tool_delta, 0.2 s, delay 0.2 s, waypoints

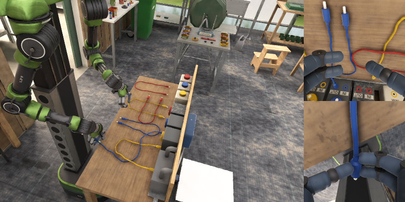R -276 1083 784, -7 100 5, -62 0 -78, 6, tips 0 -9 126, 12 13 131, -12 14 131. L -95 956 1006, 30 93 -21, 36 10 93, 31, tips 0 25 129, 12 -23 130, -12 -23 130. Base. Camera 1895, 5 67 74, 100 -8 0

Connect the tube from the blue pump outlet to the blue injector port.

R524497439504508472494t500517487i500483489m500482488 L500500500500500500499t500500500i500500500m500500500 B500500500
